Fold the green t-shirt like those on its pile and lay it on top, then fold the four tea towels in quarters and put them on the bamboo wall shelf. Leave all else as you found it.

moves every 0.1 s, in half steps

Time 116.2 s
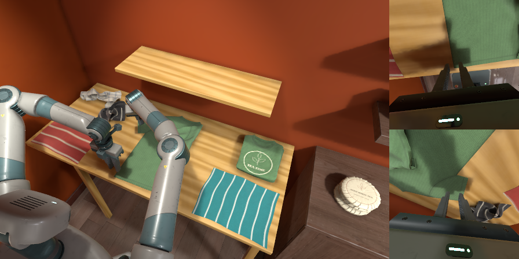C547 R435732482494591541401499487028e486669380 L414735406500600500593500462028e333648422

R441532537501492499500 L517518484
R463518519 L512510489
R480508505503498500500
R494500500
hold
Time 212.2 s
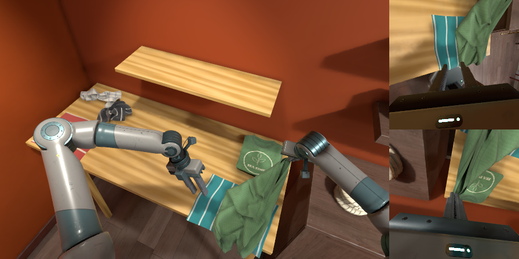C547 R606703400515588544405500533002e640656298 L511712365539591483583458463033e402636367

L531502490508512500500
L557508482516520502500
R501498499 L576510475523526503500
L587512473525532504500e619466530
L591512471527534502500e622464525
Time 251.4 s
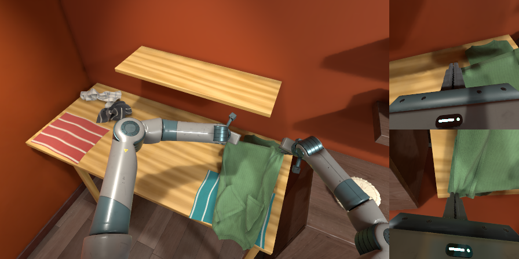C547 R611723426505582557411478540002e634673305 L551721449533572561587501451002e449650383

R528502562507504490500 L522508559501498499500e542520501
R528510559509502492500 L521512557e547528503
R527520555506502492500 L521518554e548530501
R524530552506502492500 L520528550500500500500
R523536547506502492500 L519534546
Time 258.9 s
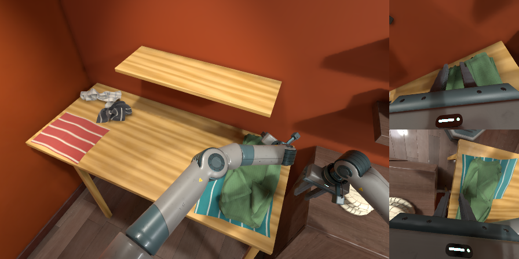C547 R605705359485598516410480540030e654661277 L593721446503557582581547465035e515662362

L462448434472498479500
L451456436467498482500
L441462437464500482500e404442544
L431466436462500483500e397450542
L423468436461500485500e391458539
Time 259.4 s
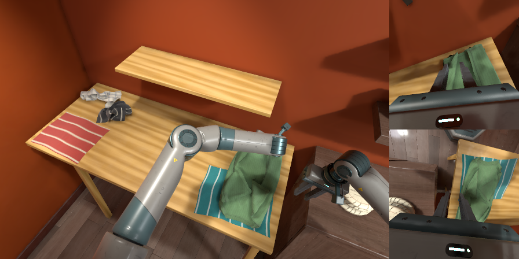C547 R604705359485598516410480540030e654661277 L582713433511573567586526457035e494646372

L418470434462500486500e390466535
L416472434464500488500e387470529
L414474435466502488500
L413474437468502489500
L413476437468500489500
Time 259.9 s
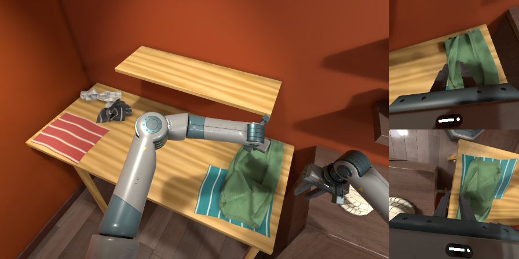C547 R604705359485598516410480540030e654661277 L565707419520586548587507452035e469639378

L415476437471500489500
L427480446476500492500
L443484457480500494500e435498504
L464490474
hold
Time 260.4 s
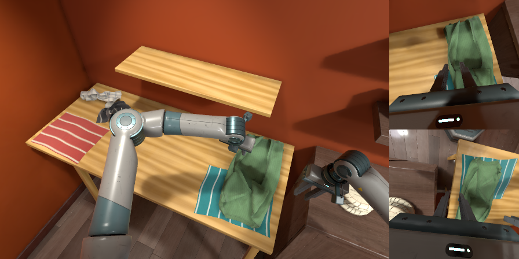C547 R604705359485598516410480540030e654661277 L552703410525590535587495452035e451638380

hold
hold
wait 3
L499500499
hold
hold
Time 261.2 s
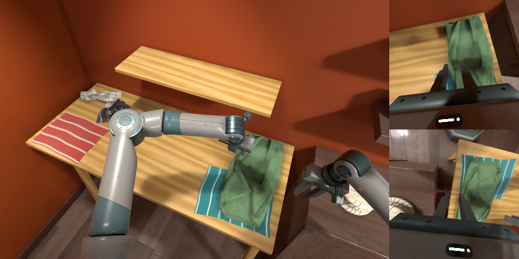C547 R604705359485598516410480540030e654661277 L552704410524591534587495452035e451638380

L504514507501498501497
L507530516501496501500
L512554527504492504500
L515568536504488504500
L515566536504488504500
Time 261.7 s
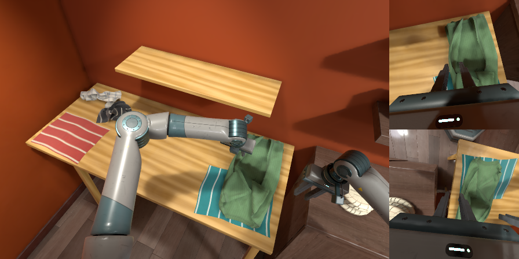C547 R604705360485598516410480540030e654661277 L554711414521591536589497455032e456642381

L511554529504490504500e541526503
L505530517e528516501
L501514507501498501500
hold
hold
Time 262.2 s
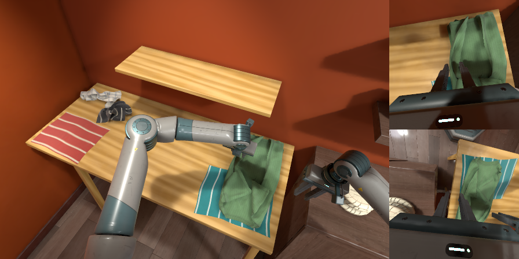C547 R604705359485598516410480540030e654661277 L556719418517591538591500459032e460645381

hold
hold
L499500501500500497500
L497502506499500496500
L496506507499500493500
L495506510499500493500
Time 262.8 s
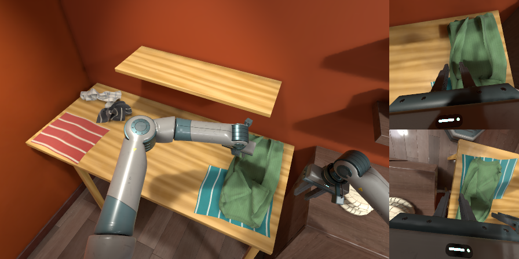C547 R604705359485598516410480540030e654661277 L556720419520590538591497459032e459646382

L495508510497500491500
L497508508497500491500
L496508507497500491500
L496508507499500493500
L497506508499500493500
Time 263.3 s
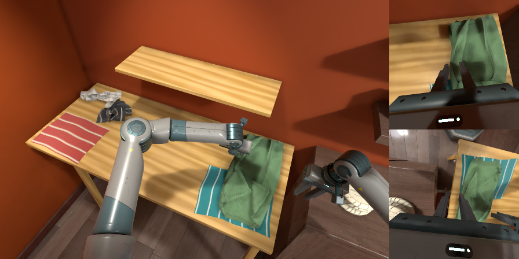C547 R604705359485598516410480540030e654661277 L555722421525590536591491459032e455649383

L497506508497500491500
L498506507497500491500
L498508507497498491500
L498508507497498491500
L497510508497500491500
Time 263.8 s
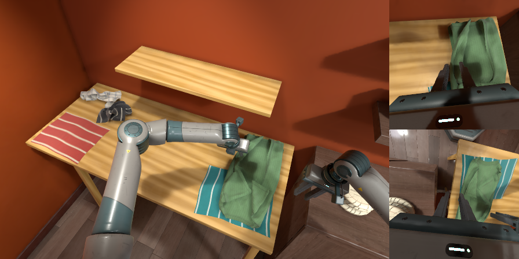C547 R604705359485598516410480540030e654661277 L555724423530589535591485460032e452653383

L496508507499500490500
L497508506499500490500
L497508506497500491500
L500510506499500493500
L500510506499500493500
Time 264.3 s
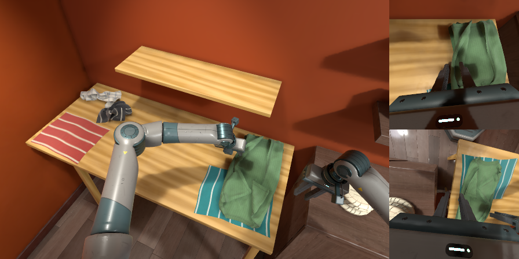C547 R604705359485598516410480540030e654661277 L555726425535587534590479460032e449656384

L501510504499500493500
L500510503499500493500
L500510503497500494500
L498510504497500494500
L500510506497500494500
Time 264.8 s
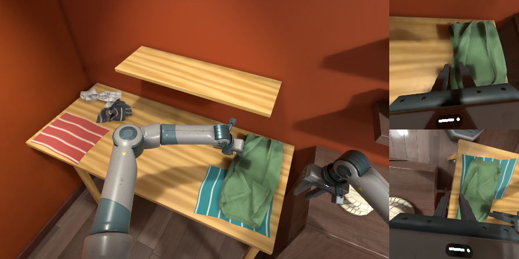C547 R604705360485598516410480540030e654661277 L555729426539586532588474461032e447659384

L500512506
L500512503499500496500e504510502
L501512501
L501512501500500497500
L501512501500500497500
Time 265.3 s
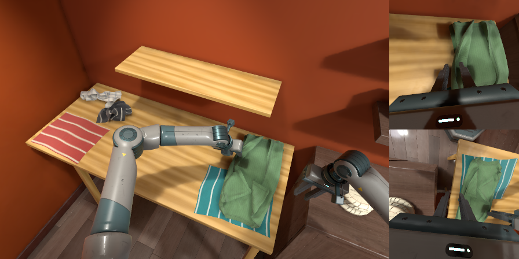C547 R604705359485598516410480540030e654661277 L556732427541585531588472461032e446661384

L501510501
L500510503499500496500
L499510501
L499512501
L500512500499500499500
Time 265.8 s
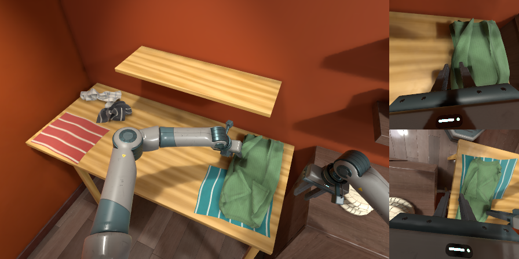C547 R604705359485598516410480540030e654661277 L556734428543585531587470461033e445663384

L499498499500500500500
hold
hold
hold
hold
hold
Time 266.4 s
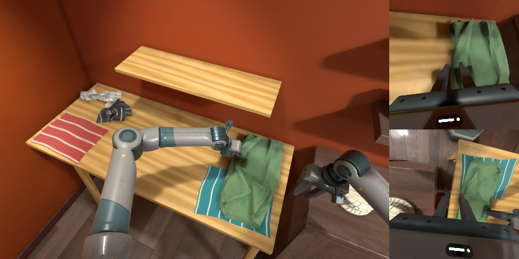C547 R604705360485598516410480540030e654661277 L556734428543585531587469461032e445663384

L499500499501500501468
hold
hold
hold
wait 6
L500488497503498503500
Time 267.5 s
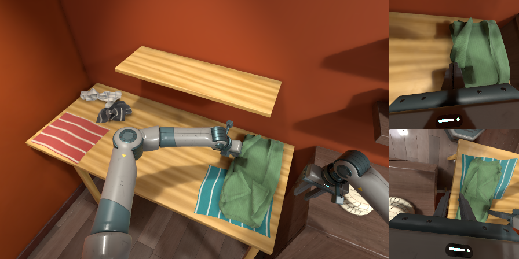C547 R604705360485598516410480540030e654661277 L556734428543585531587470461002e446663384

L503478494505498506500
L509466492511498512500
L514458489517498515500
L520458486522498520500
L525464482523498525500
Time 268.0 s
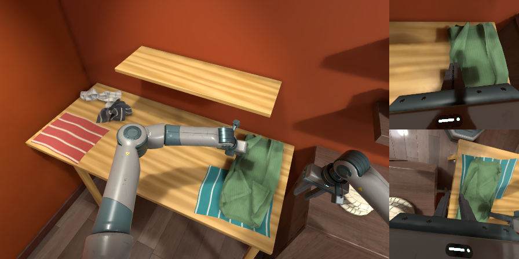C547 R604705359485598516410480540030e654661277 L558728426536585539590481460002e451657384

L529472481522498529500
L530482480520498530500e602460483
L533488477519498534500
L535490476517500536500
L536492474516500537500
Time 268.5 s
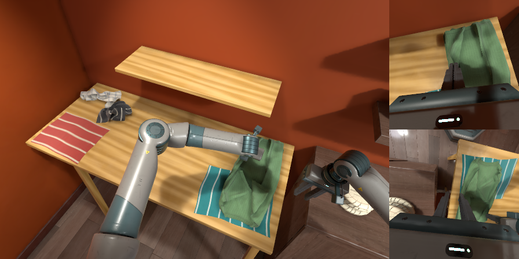C547 R604705359485598516410480540030e654661277 L565724422515584552591508460002e472649380

L536494477515500536500
L536500477512498536500
L536506477510498534500
L533516477508496534500
L530524480506496530500
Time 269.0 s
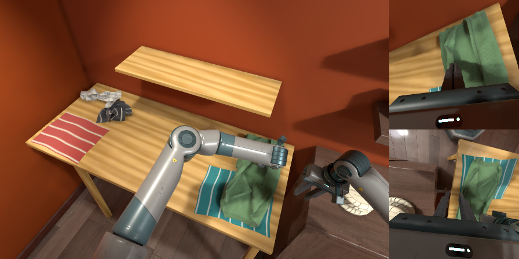C547 R604705359485598516410480540030e654661277 L573725418495581558586533462002e496649372

L523524484504498524500
L516520488504498518500
L507512493
hold
hold
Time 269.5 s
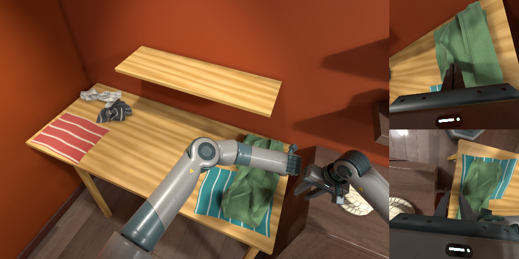C547 R604705359485598516410480540030e654661277 L578729415481578560581547465002e508653366

hold
R492498488499504501506 L502484493499502499534
R487500477497510503500 L505468487497502497500e502480496
R480502473494518503500 L495446480493508490500
R475506474493522501500 L484434474488514484500
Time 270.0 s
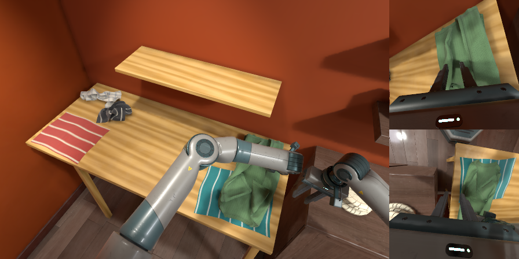C547 R603705357485598515413479544036e655661276 L578725413483579559581545463036e507650366

R474508481492520500500 L474440472484524483500
R476508487489518500500 L474454475482532487500
R482508490490516501500 L477472478482536492500
R485506490490516501500 L481484480482538495500
R485506490491514503500 L478490480483538497500e433496525
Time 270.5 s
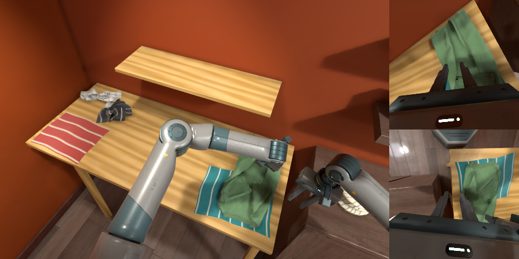C547 R599708354486599510421483559036e654661278 L574716408505587549572531438036e488642374

R482506490491512503500 L474492478484538498500
R479506490491512503500 L470494476484538501500
R478506491493512501500 L468496475484538501500
R478506491493512501500 L465496472484538501500
R478508491493510501500 L463498472484540501500
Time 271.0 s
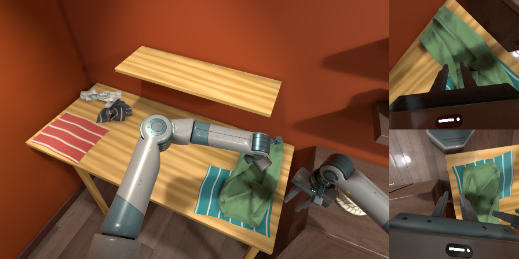C547 R595709352486599506426485566036e653661280 L568716404516592537553524419036e473642378

R478508491491510503500 L463496472486540502500
R478508491493510504500 L461496473486540502500
R478508491493510504500 L461496471487540501500e447512511
R478508491494510503500 L461498471487538501500e447508508
R476508489493510501500 L461498468487540501500e452510507
